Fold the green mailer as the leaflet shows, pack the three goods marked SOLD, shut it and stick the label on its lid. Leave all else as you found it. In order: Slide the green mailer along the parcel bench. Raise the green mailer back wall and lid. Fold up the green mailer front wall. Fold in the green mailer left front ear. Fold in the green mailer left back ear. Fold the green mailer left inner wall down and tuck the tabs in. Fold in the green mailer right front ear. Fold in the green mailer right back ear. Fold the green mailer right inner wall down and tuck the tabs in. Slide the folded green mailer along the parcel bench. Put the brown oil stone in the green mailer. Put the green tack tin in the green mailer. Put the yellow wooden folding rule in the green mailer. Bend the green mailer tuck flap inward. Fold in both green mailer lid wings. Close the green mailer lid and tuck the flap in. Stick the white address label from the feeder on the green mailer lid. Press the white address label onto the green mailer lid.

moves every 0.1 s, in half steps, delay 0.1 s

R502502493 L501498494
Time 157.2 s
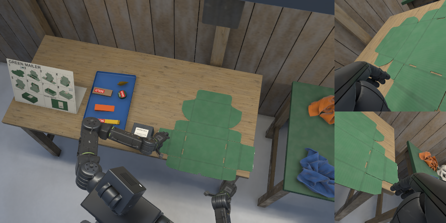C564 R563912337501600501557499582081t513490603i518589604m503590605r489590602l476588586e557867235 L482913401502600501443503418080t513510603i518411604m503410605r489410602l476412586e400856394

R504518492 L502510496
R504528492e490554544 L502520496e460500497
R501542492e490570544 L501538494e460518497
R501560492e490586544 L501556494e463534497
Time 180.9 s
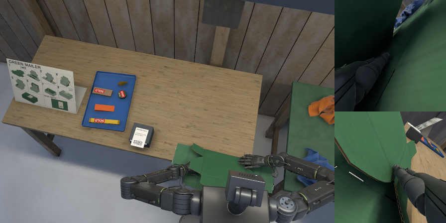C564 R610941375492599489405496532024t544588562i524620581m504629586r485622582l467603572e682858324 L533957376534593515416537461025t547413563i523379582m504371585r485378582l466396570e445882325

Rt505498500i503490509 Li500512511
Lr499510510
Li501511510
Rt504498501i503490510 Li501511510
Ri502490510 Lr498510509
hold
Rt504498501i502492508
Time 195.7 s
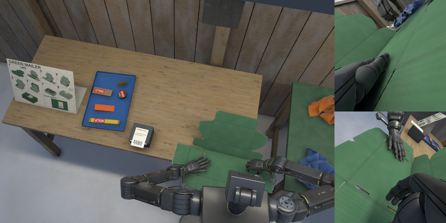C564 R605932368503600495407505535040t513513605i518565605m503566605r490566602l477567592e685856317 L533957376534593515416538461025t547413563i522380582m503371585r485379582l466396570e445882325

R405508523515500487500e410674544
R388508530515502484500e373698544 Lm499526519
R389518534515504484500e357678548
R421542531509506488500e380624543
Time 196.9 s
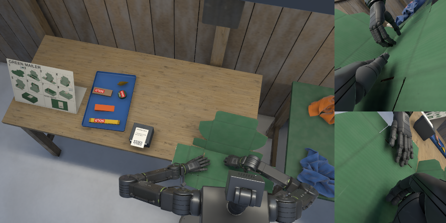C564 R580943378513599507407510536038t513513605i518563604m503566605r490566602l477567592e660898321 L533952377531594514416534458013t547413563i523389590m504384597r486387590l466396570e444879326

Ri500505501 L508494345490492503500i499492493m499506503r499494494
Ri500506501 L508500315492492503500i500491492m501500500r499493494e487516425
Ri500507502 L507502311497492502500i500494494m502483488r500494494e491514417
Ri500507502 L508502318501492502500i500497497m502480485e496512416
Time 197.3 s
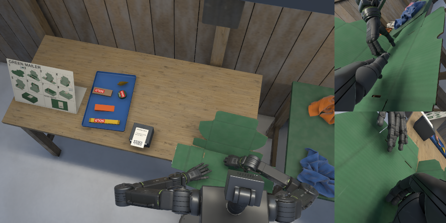C564 R580943378513599507407510536038t513513605i517563604m503566605r490566602l477567592e660898321 L534947360529594515418533454013t547413563i522381584m502393603r485380585l466396570e440878315

L510506334503488500500m501483487r500498497
Ri500508501 L516518349504482499500m500491491r500498497
L520530361507478500500m500496496
Ri501509501 L524540373510474500500m500498497e546540390
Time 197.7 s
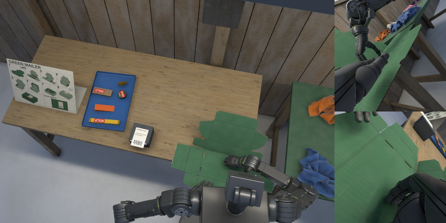C564 R580942378513599507407510536038t513513605i517563605m503566605r490566602l477567592e660897321 L536948336528594518422534447024t547413563i522379582m503372588r486380584l466396570e440881295

L522554392511476502500m500498497e553538404
Ri501510501 L516576424512484503500e557546439
L510588463511492505500e551552478
Ri501510501 L509578506
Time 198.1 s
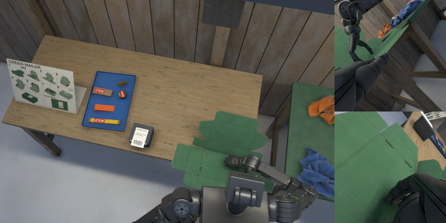C564 R581942378513599507407510536039t513513605i518563605m503566605r490566602l477567592e660897321 L541956320525594523431534436024t547413563i522379582m503373588r486380584l466396570e450885271

L510558537507502502500
Ri500511501 L512544553
L510524550506502501500
Ri500512501 L505488531
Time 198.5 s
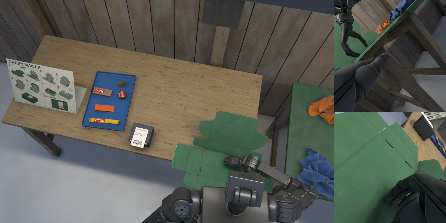C564 R581942378513599507407510536039t513513605i518563605m503566605r490566602l477567592e660897321 L543965325525594523431534435024t547413563i522379582m503373589r486380584l466396570e457892269

L501454512
Ri500513501 L498436501503502500500
L498434504501502502500
Ri501514500 L501434512500500503500l500501500
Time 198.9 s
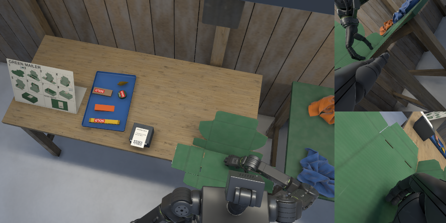C564 R581942378513599507407510536039t513513605i517563605m503566605r490566602l477567592e660897321 L544958329525594524431534436024t547413563i522379582m503373589r486380584l467397572e454892275

L504438522
Ri501514500 L508444531500500503500l500499499
L510454537500500503500r499498497l500497496
Ri501514501 L512466541500500503500m500497497l500497496
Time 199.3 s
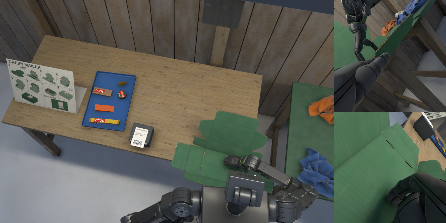C564 R581943378513599507407510536039t513513605i517565605m503566605r490566602l477567592e660897321 L544948333523595522431532435023t547413563i522379582m503374590r486383588l467399574e449890283

L513474545500500503500r499495493l500498497
L514480547496500505500m500496495r499493492l500498498
Ri502514500 L513484548493500508500m500496494r499493491l500499500
L512488546492500509500r499492490l500500501
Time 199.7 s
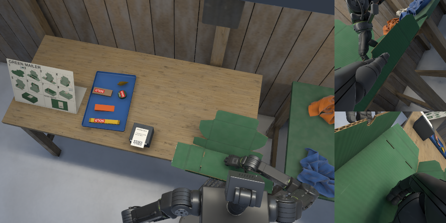C564 R581942378513599508407510536040t513513605i517565605m503566605r490566602l477567592e660897321 L546943341521596519431528434023t547413563i522379582m504374589r487384589l467396570e449892291

L512496543490500510500m499496494r498492489
Ri503513500 L511502542489502513500m499498497r497492489l500501501
L511508539489500513500m499498498r496493490
L510510535491500512500m500500501r495494490
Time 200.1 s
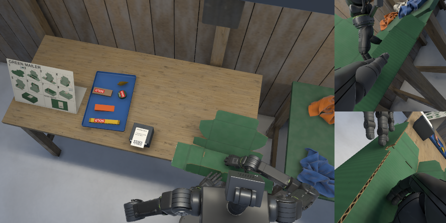C564 R581942378513599508407510536040t513513605i517566605m503566605r490566602l477567592e660897321 L547941348515598514429520433025t547413563i522379582m504370584r488379584l467397572e450895300

L510514530m500499499r495495491
L509518526496500505500m499500500r496496491
Ri503513501 L508520521m499501502r497496492
L506522518m498499500r499499497
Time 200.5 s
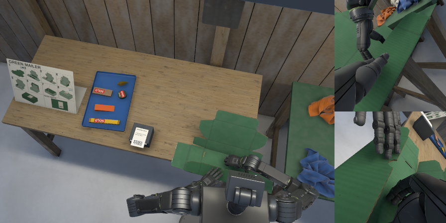C564 R581942378513599508407510536040t513513605i517565605m503566605r490566602l477567592e660897321 L548942353512599511428516433024t547413563i522379582m505372586r483374576l467397571e453898306

L506524515m497499500r502503506
Lr503505509
L507520512499498506500m496498497
Ri504513500 Lm495500499r501504504
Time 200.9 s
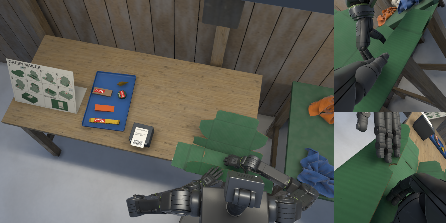C564 R581942378513599508407510537040t513513605i517566606m503566605r490566602l477567592e660897321 L549943354514599510428517433025t547413563i522379582m506371586r484375578l467397571e453898307

Lm495500500
L502516509m494500499r501503503
Lm494499498
hold
R502522493i504512500
Lm494499497
Lr501502503
Ri504512500 Lm493499497
Lm493499496r501503504
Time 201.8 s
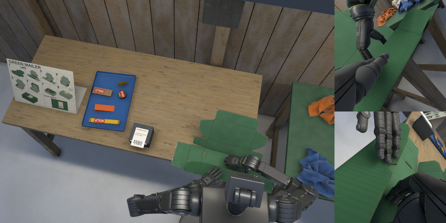C564 R581942378513599508407509537040t513513605i517566605m503566605r490566602l477567592e660897321 L549943354514598510428517433024t547413563i522379582m505372587r485377580l467397571e454898307

Ri504511500 Lr500504504
R504522492 Lm493499495
Lm493500497r500504504
R504524492i504511501
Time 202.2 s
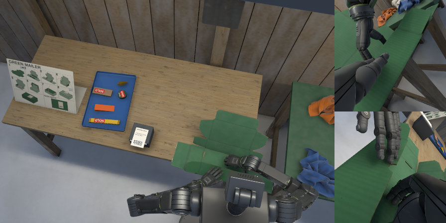C564 R581942379513599508407509537040t513513605i518566605m503566605r490566602l477567592e660898321 L549943354514598510428517433025t547413563i522379582m503370583r486377580l467397571e454898307

hold
Ri504510501 Lm497500501r499504505
hold
Lm498501502r499505506
Lm498501502r499506507
Lm498501502r498506507
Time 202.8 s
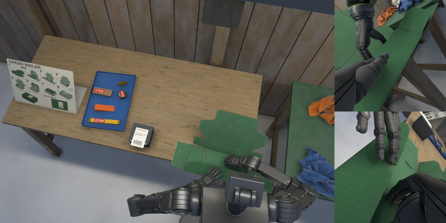C564 R581942379513599508407509537040t513513605i518566605m503566605r490566602l477567592e660897321 L549943354514599510428517433025t547413563i522379582m501370582r486377580l467397571e454899307

Lm499501503
Lr498505506
Ri504510501 Lm500501503r498504505
Lr498505505
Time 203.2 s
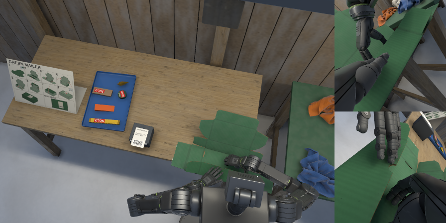C564 R581942379513599508407509537040t513513605i518566605m503566605r490566602l477567592e660897321 L549943354514598510428517433025t547413563i522379582m501370584r485378582l467397571e454899307

R504524492 Lm501502503r499505505
hold
Lm501502502r498504504
Lr498505505
Lm501502503
Lm501503504r498506505
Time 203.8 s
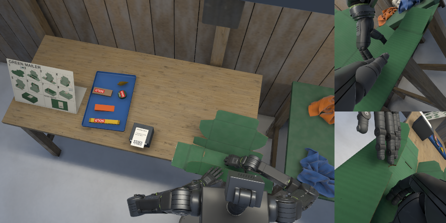C564 R581942379513599508407509537040t513513605i518566605m503566605r490566602l477567592e660898321 L549943354514599510428517432025t547413563i522379582m502370584r486378581l467397571e454899307

Lr498506506
Lm501502502
Ri503510501 Lr498507506
Lr498506506
Lm502503503r498507507
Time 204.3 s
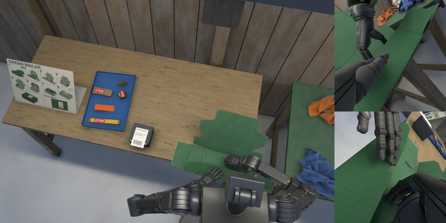C564 R581942379513599508407509537040t513513605i518566605m503566605r490566602l477567592e660898321 L549943354514598510428517432025t547413563i522379582m503370585r486378581l467397571e454899307

Lm502504504r497505505
Lr497505506
Lr497506506
Lr497506507
Lm501504505
hold
Lr497506506
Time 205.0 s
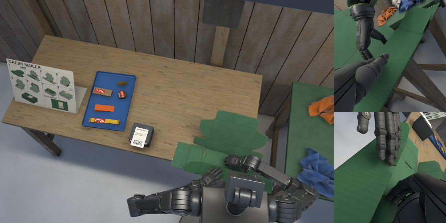C564 R581942379513599508407509537040t513513605i518565606m503566605r490566602l477567592e660898321 L549943354514599510428517432025t547413563i522379582m504371585r486378582l467397571e454899307

Lr497505505
hold
hold
Ri504510500
hold
Lm501504504
hold
Ri503509501
Lm501505505r497505504
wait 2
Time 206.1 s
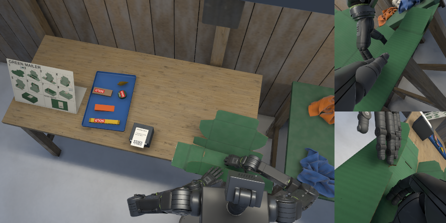C564 R581943379513599508407509537040t513513605i518566605m503566605r490566602l477567592e660898321 L549943354514598510428517432025t547413563i522379582m504371585r485378582l467397571e454899307

Lr497506506
hold
hold
hold
Lr496506506
Lm501505506
hold
Lm501505505
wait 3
Ri503508502
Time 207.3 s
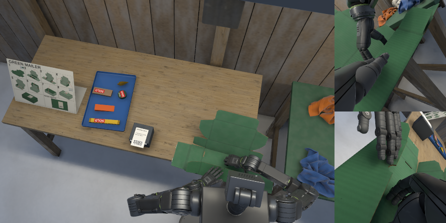C564 R581942379513599508407509537040t513513605i518566605m503566605r490566602l477567592e660898321 L549943355514598510428517433025t547413563i522379582m504372586r485379582l467397571e454899307

Lm501505506
hold
Lm500504505
Ri503509500 Lr497505506
Lm500504504
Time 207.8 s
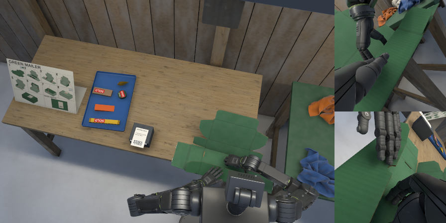C564 R581942379513599508407509537039t513513605i518565606m503566605r490566602l477567592e660898321 L549943355514598510428517433025t547413563i522379582m504371586r485379582l467397571e454899307

Lm500505505
Lr497507506
Lm500504504r497507507
Lr497506506
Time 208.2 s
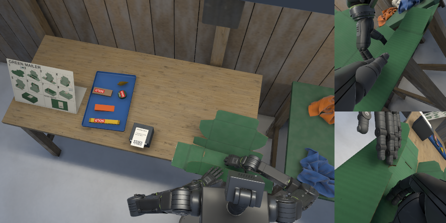C564 R581942379513599508407509537040t513513605i518565605m503566605r490566602l477567592e660898321 L549943355514598510428517433024t547413563i522379582m504372586r485379583l467397571e454899307

Lr496504504
Lr497506505
hold
Lr496504504
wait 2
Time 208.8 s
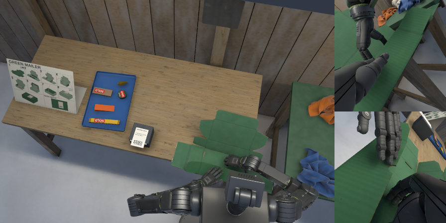C564 R581942379513599508407509537040t513513605i518565605m503566605r490566602l477567592e660898321 L549943355514598510428517433025t547413563i522379582m504371586r485379582l467397571e454899307

Ri503509500
Lr497504504
hold
Lr497504503
hold
R504524492 Lm499503504
hold
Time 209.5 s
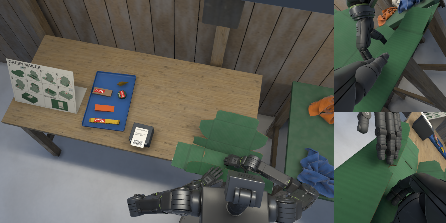C564 R581943379513599508407509537040t513513605i518566605m503566605r490566602l477567592e660898321 L549943355514599510428517433025t547413563i522379582m504371586r485379582l467397571e454899307

Ri503508502
Lm499504504r496503504
Lm499505505
Lr497504504
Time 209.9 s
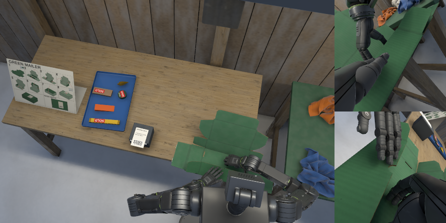C564 R581942379513599508407509537040t513513605i518565605m503566605r490566602l477567592e660898321 L549943355514599510428517433025t547413563i522379582m504371586r485379582l467397571e454899308

Lm499503503r497504504
Lm499504503
hold
hold
Ri503510500 Lm499503503
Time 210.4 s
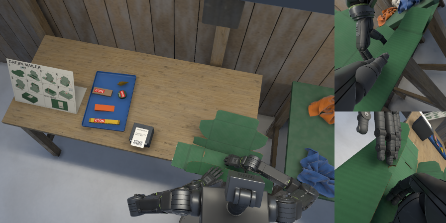C564 R581942379513599508407509537039t513513605i518565606m503566605r490566602l477567592e660898321 L549943355514599510428517433025t547413563i522379582m504371585r485378582l467397571e454899308

Lm499502503
hold
hold
Lm498504505
hold
hold
Ri503509501
Lm498503503
hold
Ri503509502
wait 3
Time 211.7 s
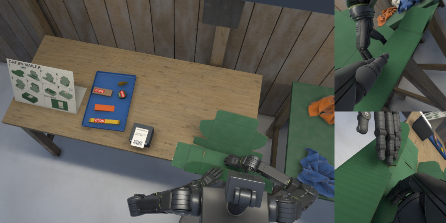C564 R581942379513599508407509537040t513513605i518565606m503566605r490566602l477567592e660898321 L549943355514599510428517433025t547413563i522379582m504371586r485378582l467397571e454899308

hold
Ri504510500
hold
R506524491
hold
hold
R504524492
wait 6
Ri503509500
Lr498503503
hold
Lm497503503
hold
hold
Ri503508501
R504524492
Ri503508502
hold
hold
hold
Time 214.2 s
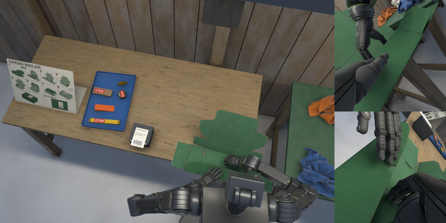C564 R581942379513599508407509537040t513513605i518565606m503566605r490566602l477567592e660898321 L549943355513599511428517433025t547413563i522379582m504371585r485378582l467397571e454899308

L494510502499500506500
L489502498499502506500m497503504
L485498486500502503500
L484498472503500500500
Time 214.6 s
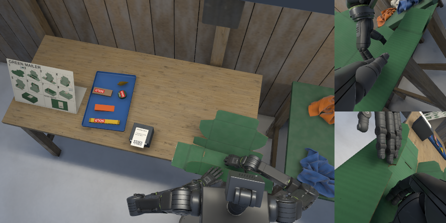C564 R581942379512599508407509537040t513513605i518565606m503566605r490566602l477567592e660898321 L548942354513599511427517434025t547413563i522379582m504371586r485379582l467397571e453898308

L486500458504500495500m497502502e485482511
R506524491i503510500 L486504451508500491500m499501500e484482502
L489510451510498490500m500501501r500501501e485484493
L489514451512498489500m502498498r500500501
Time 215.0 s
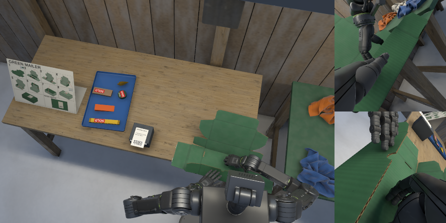C564 R581942379512599508407509536040t513513605i518565605m503566605r490566602l477567592e660898321 L546941349517598513427521435023t547413563i522379582m501374589r483380584l467397571e450894304

L491518457513500491500m502498497
L490520460511500492500r501500500
Ri502509501 L492520466m501499498r501499499
L492520469506502498500
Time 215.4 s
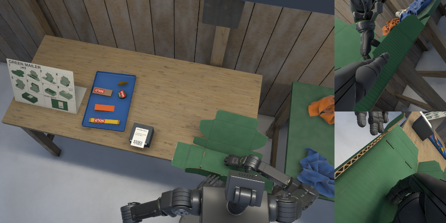C564 R581942379513599508407509536040t513513605i518566605m503566605r490566602l477567592e660897321 L545942343522596519429529435024t547413563i522379582m503372586r484381585l467397571e447891295

L492518466r500497496
L489516461
L491514467504500502500
hold
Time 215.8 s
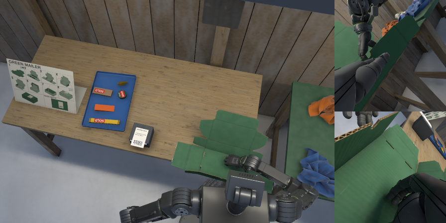C564 R581943379513599508407509536040t513513605i518566605m503566605r490566602l477567592e660897321 L544944338523595519429530436025t547413563i522379582m503372585r485380584l467397571e447890290

hold
R504522492
hold
R504524492
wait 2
L499508496
hold
Ri502509502
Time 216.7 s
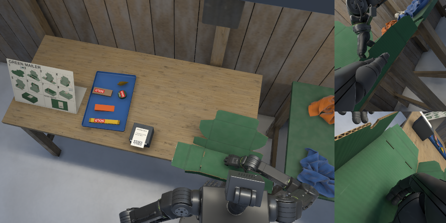C564 R581943379513599508407509536040t513513605i518565605m503566605r490566602l477567592e660897321 L543945337523595520430530436025t547413563i522379582m503372585r485380585l467397571e447889288

hold
hold
Ri503510501
Ri503510500
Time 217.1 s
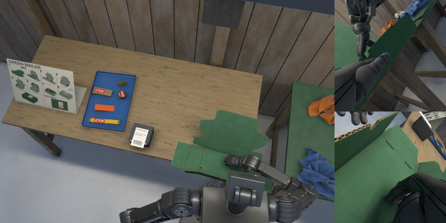C564 R580942379512599508407509536039t513513605i517565606m503566605r490566602l477567592e660897321 L544945337523595520429530436025t547413563i522379582m503372585r485380585l467397571e447889288

Lt502501500i500501501
Lt515516509i499508508m500505505r501499499
R506524491i503510500 Lt518540525i497515514m500517513r502506505l501503503
Lt500564536i496522517m500525516r503518513l504505506
Lt464577534i497521514m500526513r503523515l507510510
Lt454561519m500522508r503520510l508511510
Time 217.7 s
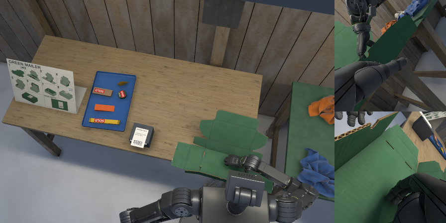C564 R581942379513599508407509536040t513513605i518565605m503566605r490566602l477567592e660897321 L544945337523595520430530436044t564447585i520393595m504387598r487387592l468399574e447889288

Li499510505m500514504l505508507
Lt484517497r501507502l502503503
Lt490507498m500503500l501504503
L486502498497500492500t493494500i500506502m500507500r500508501l502506504
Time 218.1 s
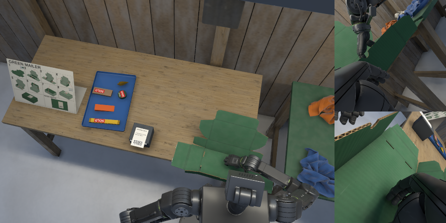C564 R581942379513599508407509536040t513513605i518566605m503566605r490566602l477567592e660897321 L544945337523595520430530436080t519507605i518410604m504409605r490407602l475409584e447889288

L467496502485496479500i500511501m500512500r500512500l502510506
L451492501470492465500i500513501m500512500r500512500l501509504
L445490489455486456500t500495500m500505500r500509500l500508504
L446490480450482452500t500496500m500505500l500501501
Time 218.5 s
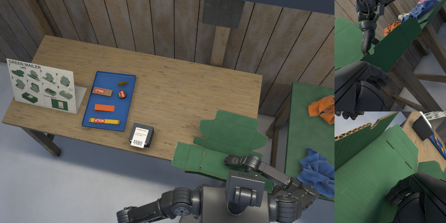C564 R581942379513599508407509536040t513513605i518566605m503566605r490566602l477567592e660897321 L540944337531594513434531432068t513501605i518422606m504420605r490420602l477419589e443884289

L450488482451480450500t500496500l500502501
L451486487452480448500t500492501i500504500
L451486491452480448500t500499500i500501500
R504522492 L451484494453480450500t500493500i500503500m500502500
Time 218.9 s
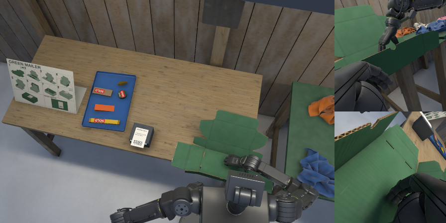C564 R581942379513599508407509536040t513513605i518566605m503566605r490566602l477567592e660897321 L533940339556583495450529419058t513496605i518426606m504425605r490424602l477423591e439875284

L453484497455480449500t500502500i500498500m499500500
R504524492 L453484500456480450500t500502500
L454484504456482450500i500498500m500499500
L450490520460484455500
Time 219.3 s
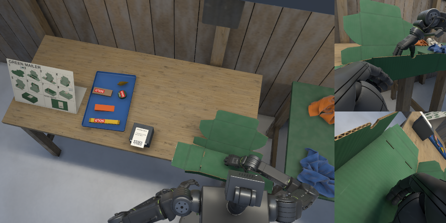C564 R581942379513599508407509536040t513513605i518566605m503566605r490566602l477567592e660897321 L526936341577562486467520408056t513495605i518426606m503426605r490424602l477424591e439871280

L442498543464486462500
L449502562469488475500
Ri503509501 L468502578472492489500
L494500579472494499500
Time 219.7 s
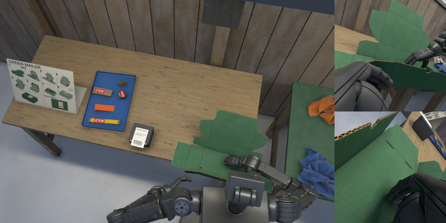C564 R581943379513599508407509536040t513513605i518566605m503566605r490566602l477567592e660897321 L518934348590539482478507403058t513496605i518425606m503425605r490424602l477424591e437870285

L514502569474494505500
L525506551479492505500
L534510532486490505500
L539514516492490503500
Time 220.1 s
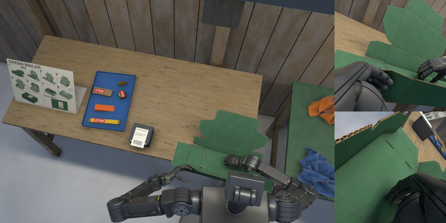C564 R581943379513599508407509536040t513513605i518565605m503566605r490566602l477567592e660897321 L518933364591537480481495402057t513496605i518425606m503426605r490424602l477424591e436872298

L547516503494490502500
Ri503509502 L557516490497488500500i501494500
L566514481503486498500i501490500
Ri503510501 L558514475505488496500i501491500
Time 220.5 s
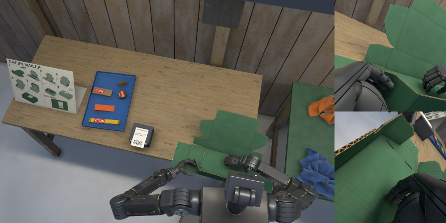C564 R580942379513599508407509536039t513513605i518565605m503566605r490566602l477567592e660897321 L525933371591538485487494401055t513496605i517431606m503425605r490424602l477424591e438877301

L539514472i501494499
Li501497499
R504524492
Li501500500
